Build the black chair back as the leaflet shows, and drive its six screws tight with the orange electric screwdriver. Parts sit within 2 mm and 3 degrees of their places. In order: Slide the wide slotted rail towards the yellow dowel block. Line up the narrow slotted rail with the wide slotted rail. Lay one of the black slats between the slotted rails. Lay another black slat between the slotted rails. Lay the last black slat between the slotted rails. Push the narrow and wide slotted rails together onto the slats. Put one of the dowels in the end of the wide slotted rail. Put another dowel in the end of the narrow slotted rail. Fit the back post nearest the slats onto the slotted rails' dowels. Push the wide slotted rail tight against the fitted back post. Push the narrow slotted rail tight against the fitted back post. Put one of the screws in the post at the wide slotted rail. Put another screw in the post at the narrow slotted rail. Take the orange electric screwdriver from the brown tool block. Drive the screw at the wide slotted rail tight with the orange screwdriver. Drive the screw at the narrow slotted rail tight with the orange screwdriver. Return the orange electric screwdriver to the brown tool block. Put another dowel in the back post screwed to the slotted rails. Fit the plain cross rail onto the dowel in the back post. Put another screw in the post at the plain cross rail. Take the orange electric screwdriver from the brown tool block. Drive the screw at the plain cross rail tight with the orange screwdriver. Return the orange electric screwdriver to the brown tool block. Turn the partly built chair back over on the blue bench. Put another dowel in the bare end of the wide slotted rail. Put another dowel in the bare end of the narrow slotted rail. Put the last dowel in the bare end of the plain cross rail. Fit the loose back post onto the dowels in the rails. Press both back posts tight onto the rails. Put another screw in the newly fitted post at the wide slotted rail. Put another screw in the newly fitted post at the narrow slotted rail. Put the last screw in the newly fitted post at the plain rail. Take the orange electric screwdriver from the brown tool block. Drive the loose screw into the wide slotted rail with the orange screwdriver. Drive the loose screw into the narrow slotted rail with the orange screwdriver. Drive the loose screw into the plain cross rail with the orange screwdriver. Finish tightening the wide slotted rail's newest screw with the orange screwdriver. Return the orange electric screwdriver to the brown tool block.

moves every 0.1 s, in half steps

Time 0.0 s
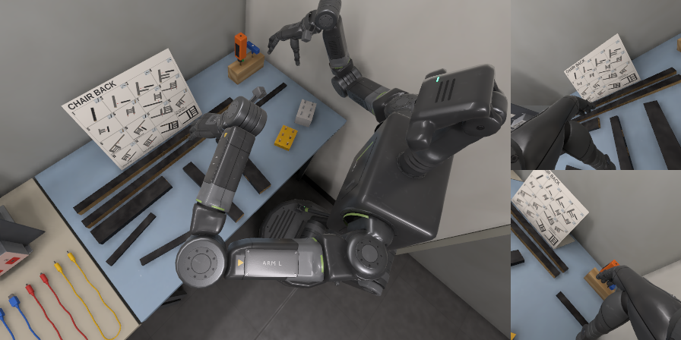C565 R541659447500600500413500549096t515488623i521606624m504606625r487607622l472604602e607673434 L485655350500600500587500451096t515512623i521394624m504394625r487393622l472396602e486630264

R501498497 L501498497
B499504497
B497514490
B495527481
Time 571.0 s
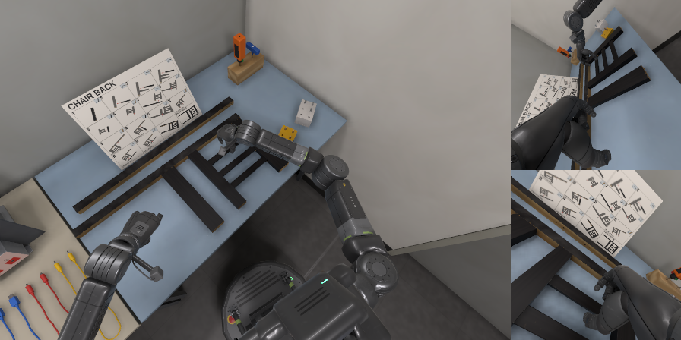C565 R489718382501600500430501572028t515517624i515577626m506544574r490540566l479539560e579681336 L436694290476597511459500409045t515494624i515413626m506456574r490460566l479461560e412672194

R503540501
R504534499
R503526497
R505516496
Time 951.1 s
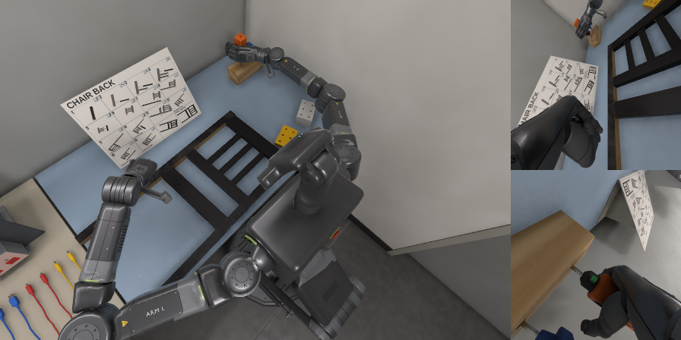C565 R494696504452510587413511451066t514506624i521589625m503585625r488585622l473587609e590682417 L427694332475597505482500402000t521456580i518453624m506456575r490459566l478461560e428657229

Ri500497500l500501500
hold
Rl500501500
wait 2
Lt500500501i499498501
Lt499500513i498486504
Lt497514535i497466504
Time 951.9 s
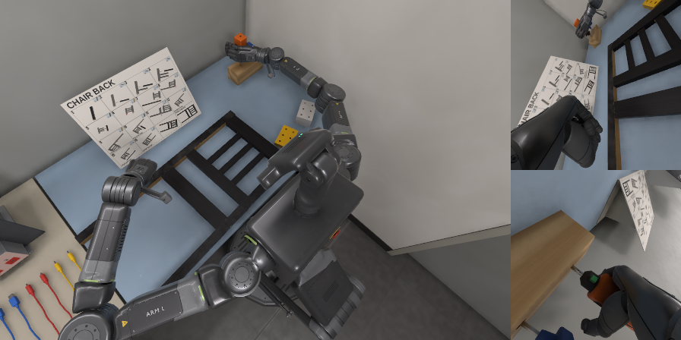C565 R494696504452510587413511451064t515507624i521586625m503586625r488587621l472589609e590682417 L427694332475597505482500402000t521456583i517449625m506456575r490459566l478461560e428657229

Lt495542542i498454501
Lt495553529i499457496l501500500
Lt497540511i500472495
Lt499521499
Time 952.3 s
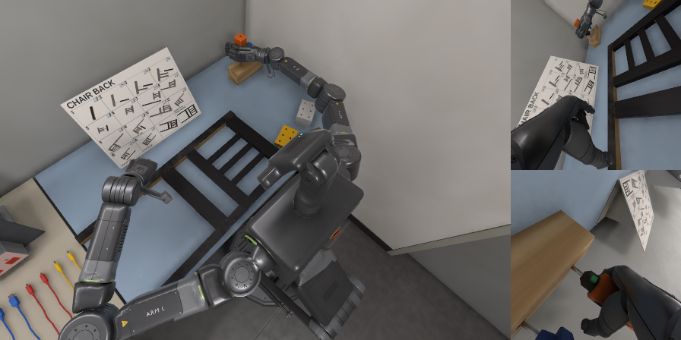C565 R494696504452510587413511451064t515507624i521586625m503586625r488587621l472589609e590682417 L427694332475597505482500402061t515504625i515399625m506456575r490459566l478461560e428657229

Lt500509498
hold
R505494491 L506500504500498500500t499493501i500504502
R514486475 L520506518501490497500t499486501i500510502
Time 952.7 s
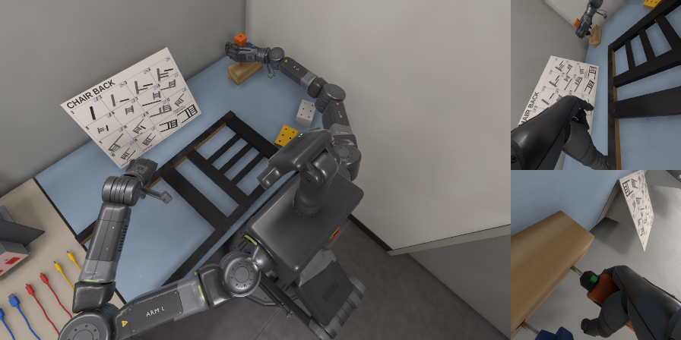C565 R494696504452510587413511451064t515507624i521586625m503586625r488587621l472589609e590682417 L427694332475597505483500402070t515511623i515395624m506456575r490459566l479461560e428657229

R524478458 L537512533502482495500t500485501i501511501
R529472448 L547516542502478495500t500489500i500513500
R532472444 L547518544502476495500t500489500i500511500
R532474444 L547518544502476495500t500487500i500513500
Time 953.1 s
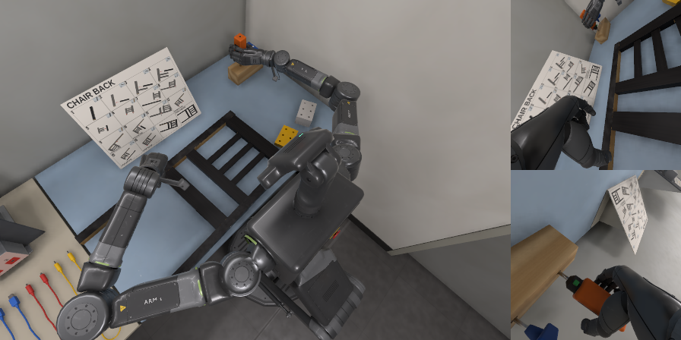C565 R500691494452509587413511451064t515507624i521586625m504586625r488587621l472589609e604676416 L436697340478598503498502400045t515494624i515411625m506456575r490459566l479461560e425657239

R532472444t500496500i500504500m500505500r500504500l500504499 L547518544502476493500t500494500i500513500
R530466445t500490500i500510500m500510500r500510500l500508497 L546518544502476493500t500496500i500505500e489490571
R531460449t500485500i500515500m501515500r500515500l500511495 L545516542502476495500t500498500i500504500
R535450454t501484499i500515499m501516500r500516500l500509496 L543514539502478495500i500502500
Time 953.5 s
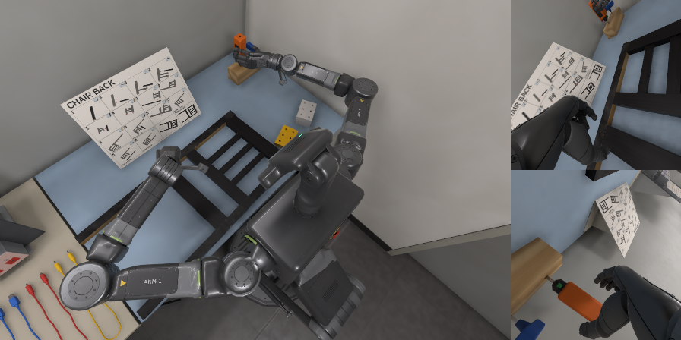C565 R505686484452509587413510451077t515501624i521593626m503593625r488593622l472594607e616668412 L444701349482598500513503401032t515486625i515421625m506456575r490459566l479461560e423655254

R538442459 L540516536502480495500t500497500
R530444467l499507496e538456481 L538516536502480495500t501494499i501507499m500500499l500500499
R522456474 L542516539502478495500t500499500i500501500
R513474484 L546518544502476495500
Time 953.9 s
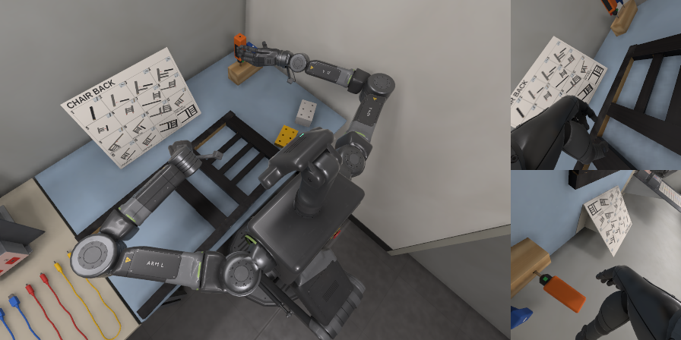C565 R513675476452509587413510451096t516488623i521605624m504606625r488606622l472601604e624658408 L454705358486599499530503405025t515481624i516426625m506456574r490460566l478461559e423656269

L546518546502476495500t500502500
L546518544502476495500e517506581
L545518542504476494500e523504579
L547518542504476494500
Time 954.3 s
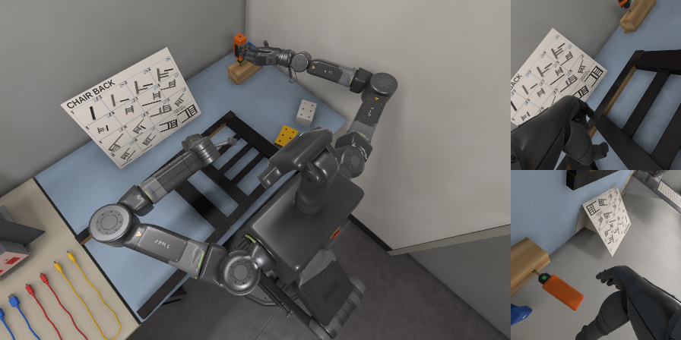C565 R513674476452510587413510451096t516488623i521605624m504606625r488606622l473601604e624658408 L464710368491600498547503412028t515483624i515424625m506456574r490460566l478461559e427658287

L547516542502476495500
L547518542502476493500
L546516544502476495500
L546516544502476495500
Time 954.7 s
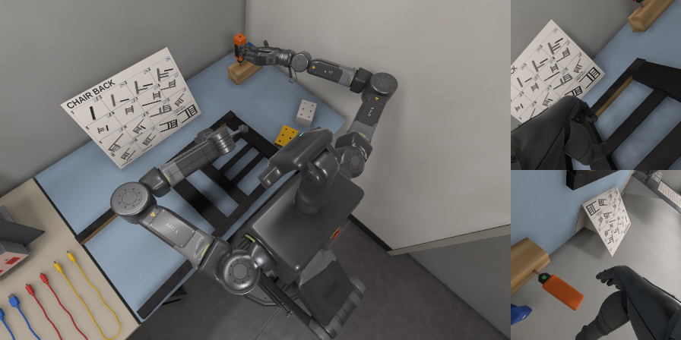C565 R513674476452509587413510451096t516488623i521605624m504606625r488606622l473601604e625657408 L474714377495600498562502422028t515483624i515424625m506456574r490460566l478461559e435661302

L545516542502476495500e549514569
L540516536502478495500e540510553
L533512528503482497500
L519506516503490497500
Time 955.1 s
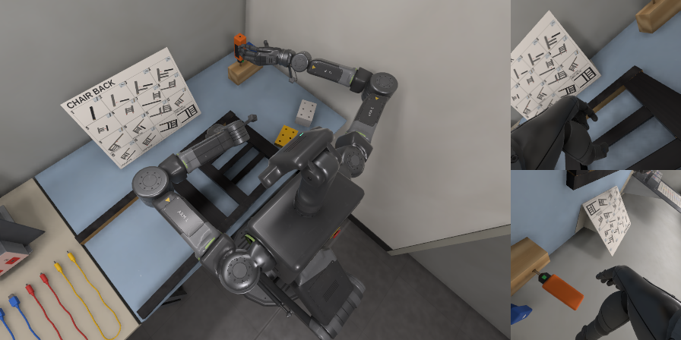C565 R514674476452509587413510451096t516488623i521605624m504606625r488606622l473601604e624657408 L483717386499600499574500432028t515483624i515424625m506456574r490460566l478461559e444664314

hold
hold
hold
L501498497
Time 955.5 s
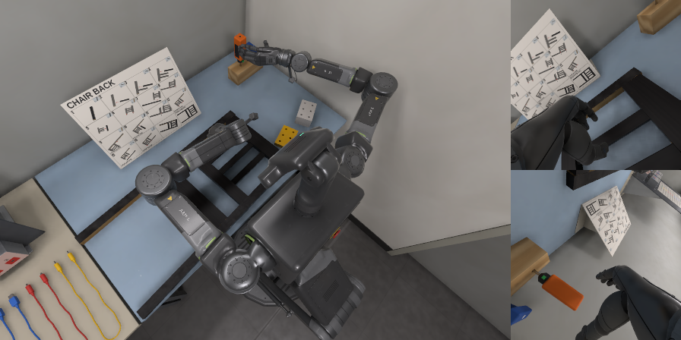C565 R513674476452509587413510451096t516488623i521605624m504606625r488606622l473601604e624657408 L484717387500600500575500433028t515483624i515424625m506456574r490460566l478461559e444665315

hold
hold
R500496494
hold
hold
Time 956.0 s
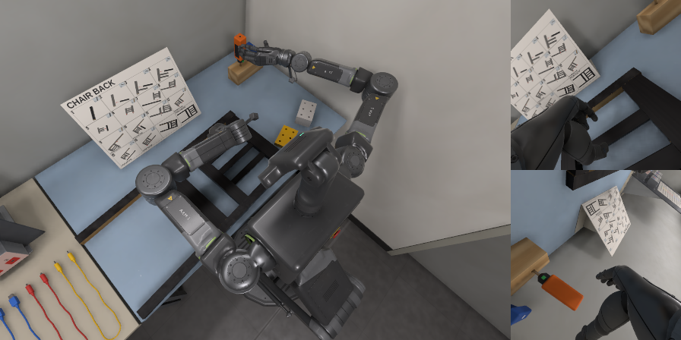C565 R513674475452509587413510451096t516488623i521605624m504606625r488606622l473601604e625657408 L484717387500600500575500433028t515483624i515424625m506456574r490460566l478461559e444665315

hold
L499514498
L501530497
L500538496
